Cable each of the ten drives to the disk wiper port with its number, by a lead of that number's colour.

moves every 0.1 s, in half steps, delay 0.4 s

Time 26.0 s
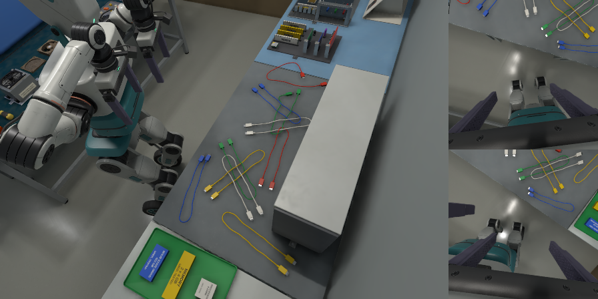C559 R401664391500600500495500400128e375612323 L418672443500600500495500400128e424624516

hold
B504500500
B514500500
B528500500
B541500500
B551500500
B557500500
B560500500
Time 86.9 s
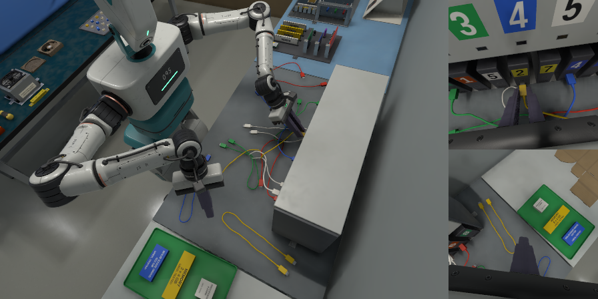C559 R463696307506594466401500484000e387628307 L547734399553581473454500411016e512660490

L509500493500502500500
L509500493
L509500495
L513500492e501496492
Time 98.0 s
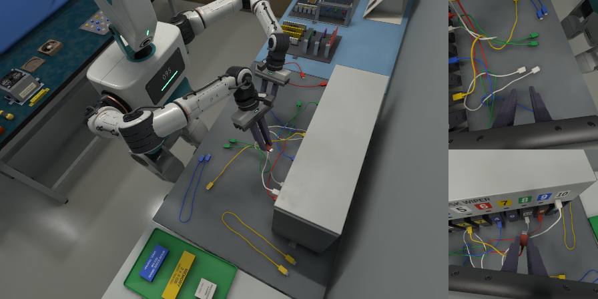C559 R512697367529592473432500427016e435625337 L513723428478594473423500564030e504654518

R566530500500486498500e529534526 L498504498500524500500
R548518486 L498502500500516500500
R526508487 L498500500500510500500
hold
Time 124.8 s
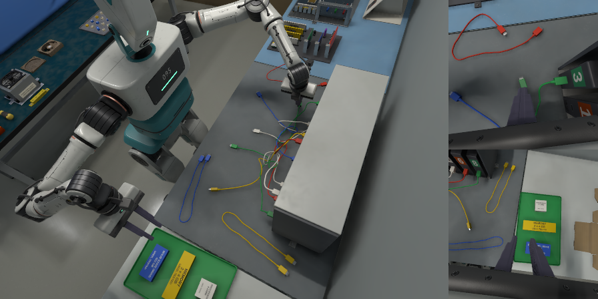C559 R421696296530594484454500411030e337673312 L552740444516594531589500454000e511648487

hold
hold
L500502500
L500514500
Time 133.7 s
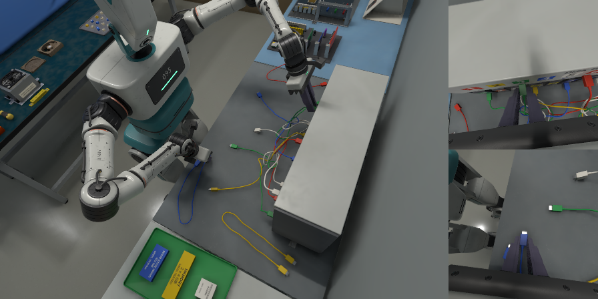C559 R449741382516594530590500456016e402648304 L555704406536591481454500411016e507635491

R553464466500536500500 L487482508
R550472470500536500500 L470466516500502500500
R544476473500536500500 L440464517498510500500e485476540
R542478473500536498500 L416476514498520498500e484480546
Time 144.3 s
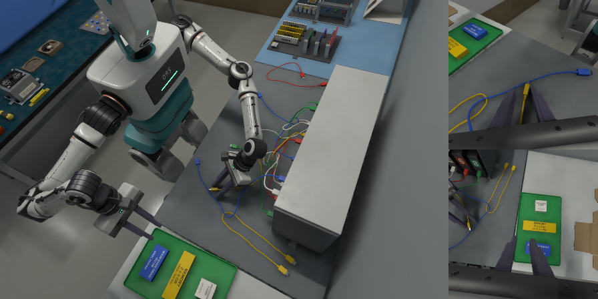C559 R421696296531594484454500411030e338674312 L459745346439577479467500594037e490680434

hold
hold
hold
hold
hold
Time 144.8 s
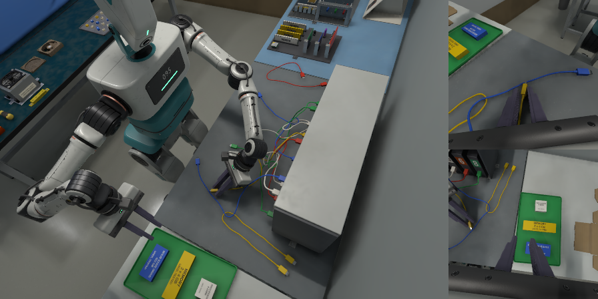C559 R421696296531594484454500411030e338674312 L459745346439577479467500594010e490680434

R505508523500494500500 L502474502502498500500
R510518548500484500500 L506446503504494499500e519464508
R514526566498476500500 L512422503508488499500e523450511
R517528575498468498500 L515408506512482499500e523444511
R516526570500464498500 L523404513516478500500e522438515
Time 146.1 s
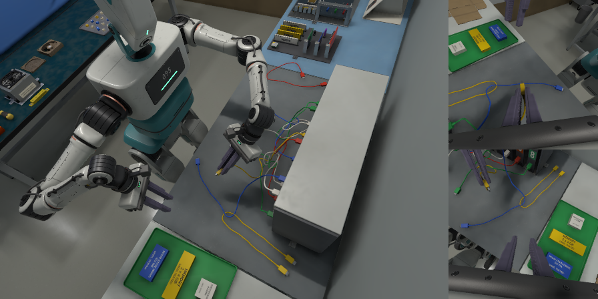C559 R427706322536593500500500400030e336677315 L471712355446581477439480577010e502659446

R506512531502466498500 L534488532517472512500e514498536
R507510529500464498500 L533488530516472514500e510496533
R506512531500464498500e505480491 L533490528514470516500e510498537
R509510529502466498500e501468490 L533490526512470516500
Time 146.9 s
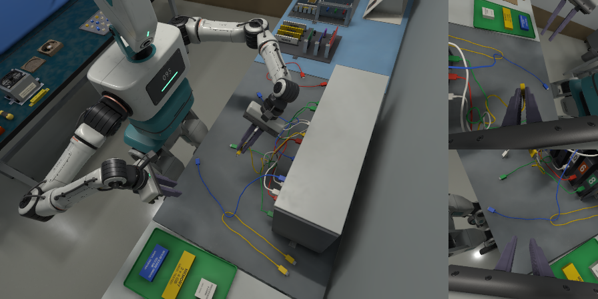C559 R430712337533592521553500415030e337672312 L488706370442576472420452535010e509657463

R506510531502464498500 L527490525504470519500
R508512533502466498500 L527490525504472521500
R508514535502466498500 L527492525504472521500e504508553
R508514535502466498500 L527494525502470520500e501504557
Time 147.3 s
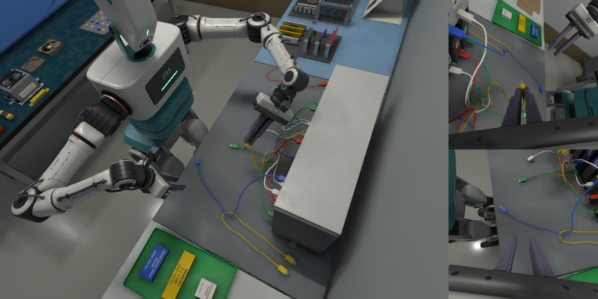C559 R432715344528591530574500432030e341666309 L494704376439570463422439514010e511659473

R508514537502466500500e549466480 L527494525500470518500
R509514539502464500500 L527494525498472518500
R511516544502464498500 L529492526496472520500
R512518548502466498500 L529494526496470520500
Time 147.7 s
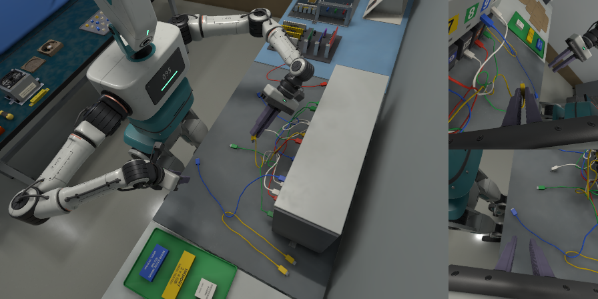C559 R434718351519591538589500455030e349658305 L500702382439562451431428495010e512661486

R512524554502466498500 L529494528494470517500
R513536562502466498500 L529494528494472517500e483528560
R512546564502468500500 L531494528492472517500e479532560
R508548547502476500500 L531496528490470517500e474532561
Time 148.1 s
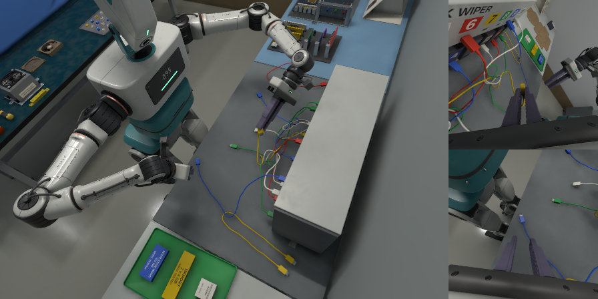C559 R436721361508590543598500481030e364651301 L507701387444552436445418482010e510664499

R505544527502484498500 L531496530490470517500e470526563
R501526510 L531496530490470515500e469528557
L535496530488470515500e467528552
L536496533486470512500e463526552
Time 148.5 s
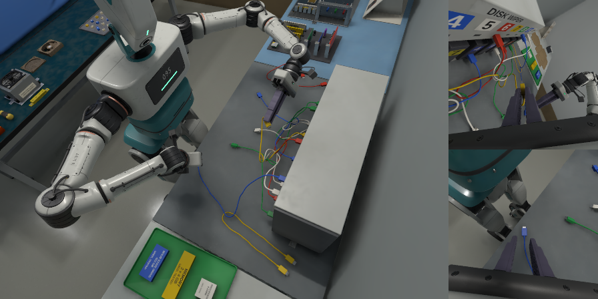C559 R438728372498589545600501504030e381647301 L512700392452543423459412476010e507669509

L538494535486470512500e462524550
L542494537486470512500e460522547
L545496542485470510500e461522542
L549496546483470508500e459522539
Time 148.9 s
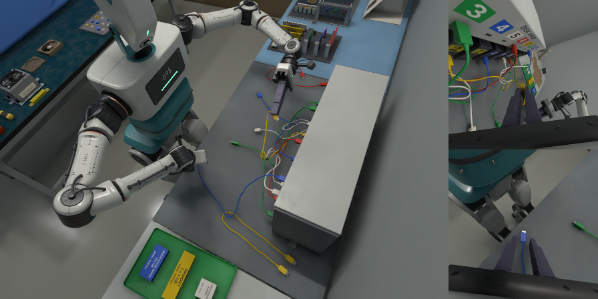C559 R439734376495589545599500511030e387648301 L521699400470530409478405477010e498676525

L554494549483470508500e459522535
L562494554483470508500e460528527
L570498555483472506500e464536518
L578514540485474504500e474558495
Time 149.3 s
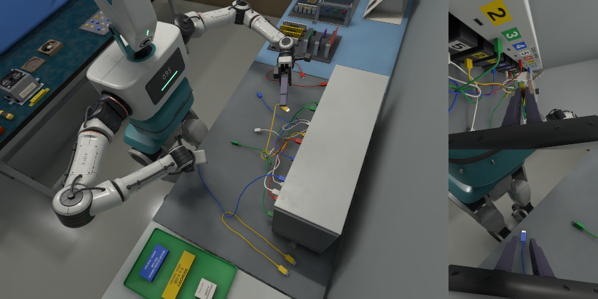C559 R439734376495589545599500511030e387648301 L529698407487519403489402482010e492680533

L578530518487476504500e486578470
R500500500 L567530498492484503500e499566458
L546518486e511542457
L524506487
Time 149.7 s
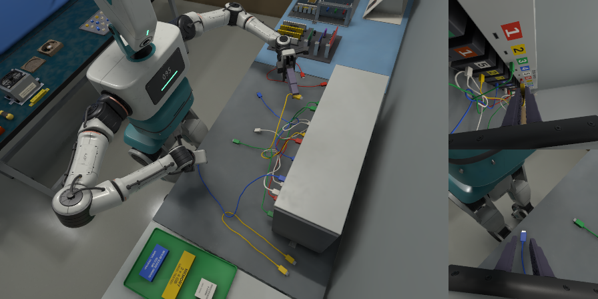C559 R439734376495589545599500511030e387648301 L544697420511505401498400495010e482690538

hold
hold
hold
R499524510500496500500 L502502500
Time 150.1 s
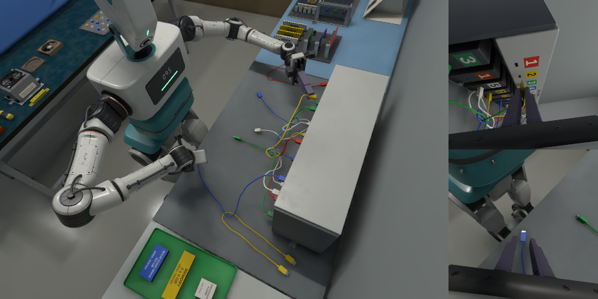C559 R439734376495589545599500511030e387648301 L557703419520500402500400500010e483700530

R500544518500494500500e532526500 L504504499500498500500e497510494
R500542516500494500500e528528501 L506504499e495514491
R501532508500496500500 L504500499e499512492
R500522504 L506498497e501510490
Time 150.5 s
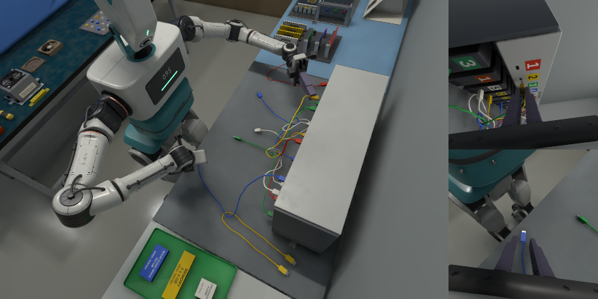C559 R439735376495589545599500511030e389649301 L557703419521501402500400499010e483700530

R500514502 L509500495e504510486
R500508500 L511498493e504510484
R500504500500500500470 L517500494500498500500
L521500491498496500500
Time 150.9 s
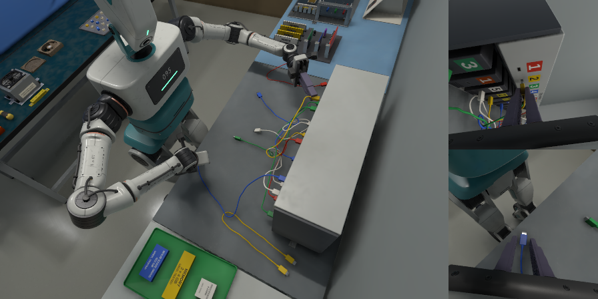C559 R439744379493589545599500515030e394654301 L559703419521501402500400499010e483703528

L528500487498492500500
L532500484500490500500
L536500482500488500500
L534500484
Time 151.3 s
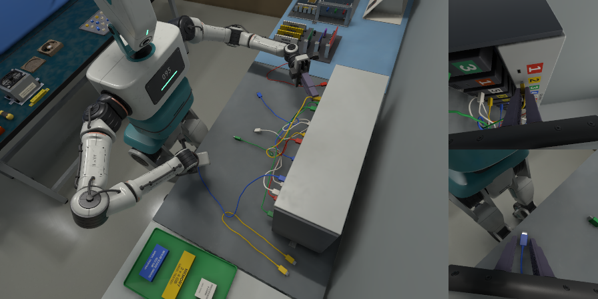C559 R438745380493589545599500515030e394654301 L560703418520500402500400499010e483704525

L530500486
L521500491500492500500
L511500495500496500500
L504500499500498500500
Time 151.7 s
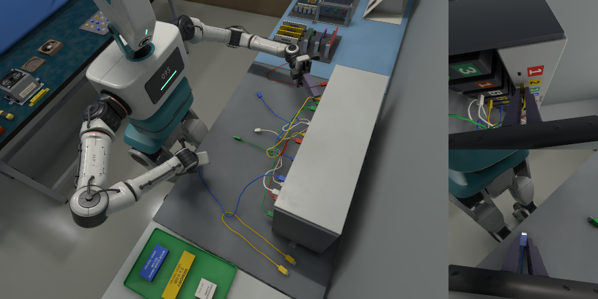C559 R438745380493589545599500515016e394654301 L561703418522500402500400500010e484705524

L498500500500500500500
hold
R502502498 L498500502
hold
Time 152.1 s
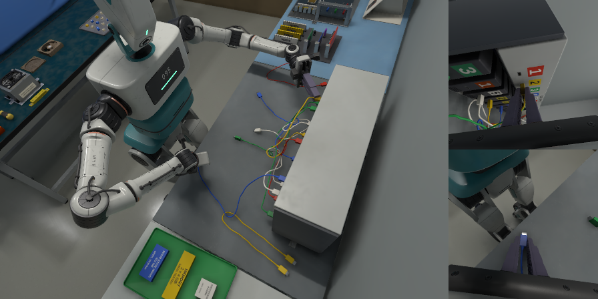C559 R438745379493589545599500515016e394654301 L561703418521500402500400500010e484705525

hold
R502502498498500500500
L498500502500500500513
hold
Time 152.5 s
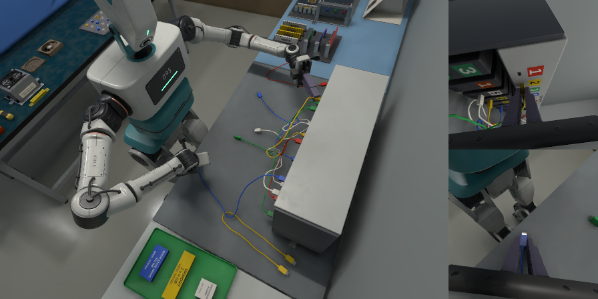C559 R438745379493589545599500515016e394654301 L561703418522500402500400500010e484705525

L498500502
hold
hold
hold
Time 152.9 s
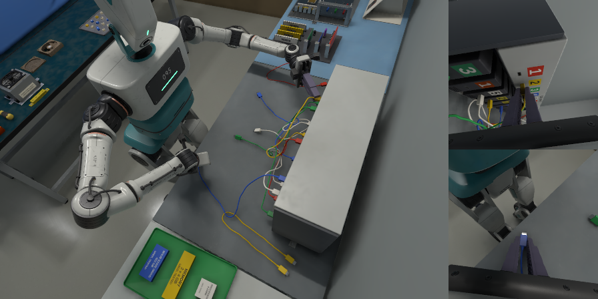C559 R438745379492589545599501516016e394654301 L561703418522500402500400500010e483705525

L500500502
L492496517
L483492536504502500500
L478486534516504500500e491466539
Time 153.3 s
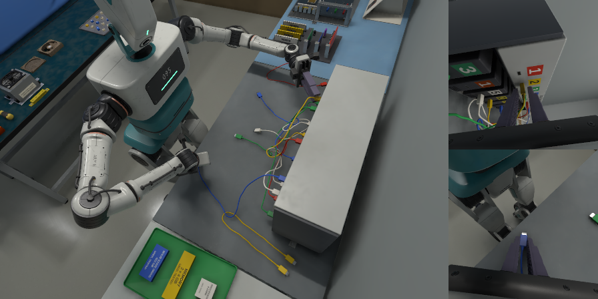C559 R438745379492589545599500516016e394654301 L561703418522500402500400500023e483705525

L475480521528506499500
L478482511534508498500
L483484508534506498500
L485488506534506498500
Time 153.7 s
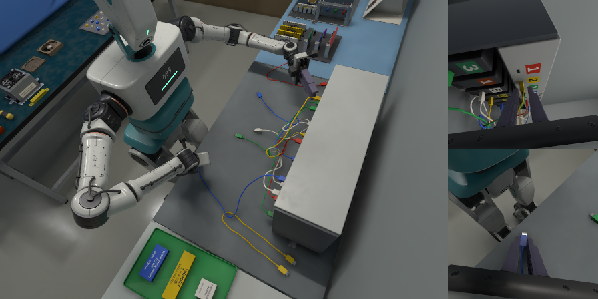C559 R439745379492589545599500516016e394654301 L558702423521503402500400497023e481701531

L485490506534506498500
L487492504534506498500
L490492503535504496500
L488492499535504496500
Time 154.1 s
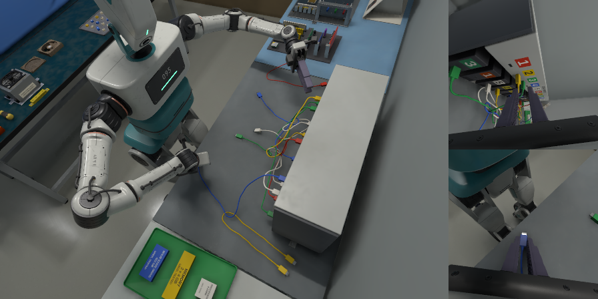C559 R439745379492589545599500516016e394654301 L554698425517524405498403475023e484688537

L488494499535504496500
L488496499535502494500
L488496499535502494500
L488494499535502494500
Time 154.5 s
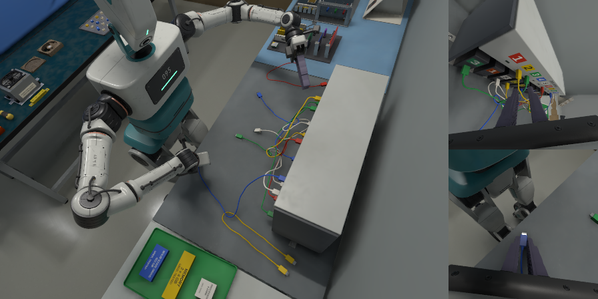C559 R439745379492589545599500516016e394654301 L551696426514549414495413450023e489679536

L488494497535502492500
L488496497535500492500
L488496497535500492500
L487496494535500492500e530470449
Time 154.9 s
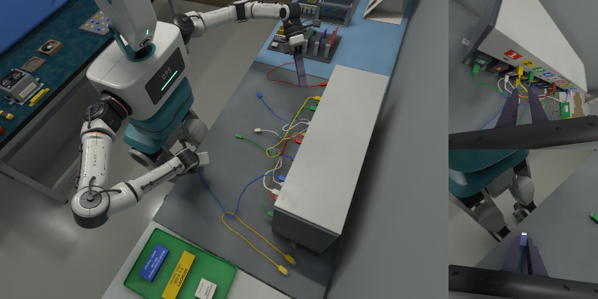C559 R439745379493589545599500516016e394654301 L548695426515569430491430429023e495676529

L485496494533498492500e526466453
L485496494533498490500e525470445
L483496492533498490500e524470438
L479496489533498490500
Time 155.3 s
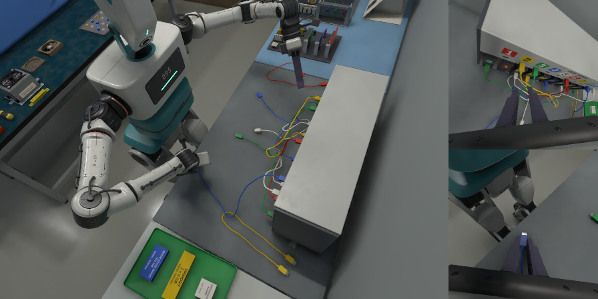C559 R439745379493589545599500516016e394654301 L545694426520586454486455411023e505669516

L475494489531498490500e518466438
L475496487527498491500e511464447
L479498487519498494500e507472463
L489500493510498497500e503484478
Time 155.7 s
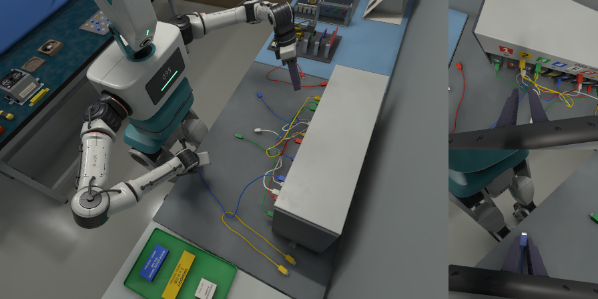C559 R439745379493589545599500516016e394654301 L542693424528593477486481403023e510663503

L496500498
L500500500500500500500
hold
R500500500 L502500502500500500508
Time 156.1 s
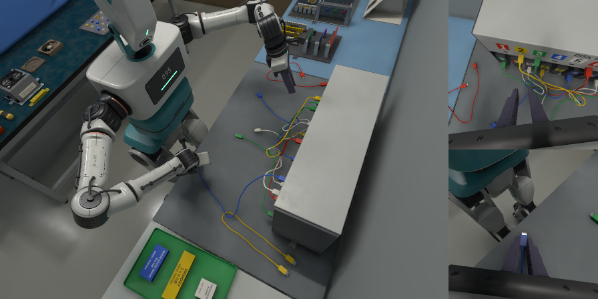C559 R439745379493589545599500515016e395653301 L537692422533594494487499401023e511657495

R500480498500504500500 L514504516e497496522
R501452492500508500500 L528506534500498500500e493490537
R513430490500514500500 L542508555498496498500e489496553
R530418486500520500500 L554512569498494498500e484502563
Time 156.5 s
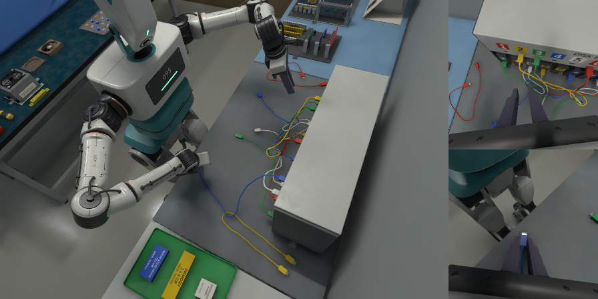C559 R439745379493589545599500516016e394654301 L537692421534594496487500401023e511656494

R557426483500526500500 L561514574498494498500e483506560
R575446483502532502500 L561518574500492496500
R578462485502534500500 L560524572501488494500
R572472487500534500500e523478507 L558534572501486494500
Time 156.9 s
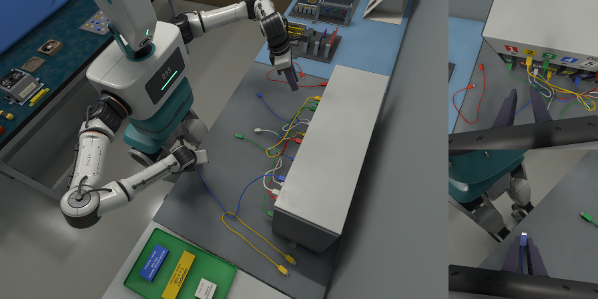C559 R441733377497589545600500507016e388648301 L544693431535594496489500401031e509655505

R566474488500536498500e519476508 L554542569501486494500
R560478489500536498500 L551552565501486494500
R554480490500536498500 L549558560501484494500
R552480490500536500500 L549560558501486494500
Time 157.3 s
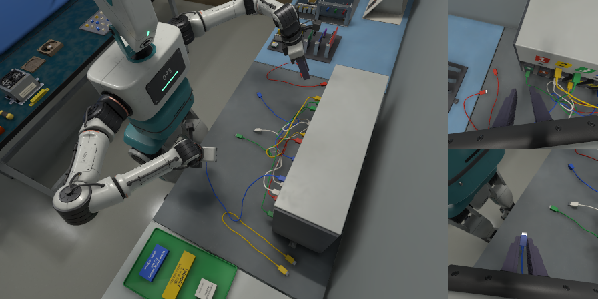C559 R456722374507589545599501483016e391644302 L557698447538593499496500400031e505659516

R547482492500534500500 L547562558501488494500
R545482491500536498500 L546566556501490494500
R543484491500536498500e513474512 L539572547500492496500
R543484491500534500500e516470514 L534574536500494496500
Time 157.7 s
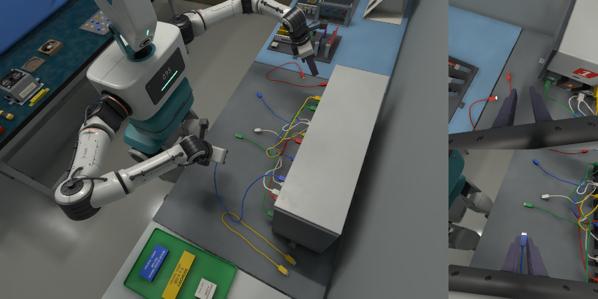C559 R469717371520589541590500456016e395640304 L569710461542591504508500400031e502663522

R543484493500534500500e520474515 L523564523
R541484493500536498500e520472517 L513550510500498498500
R541484491500536498500e520470519 L506526503
R541484491500536500500e524470521
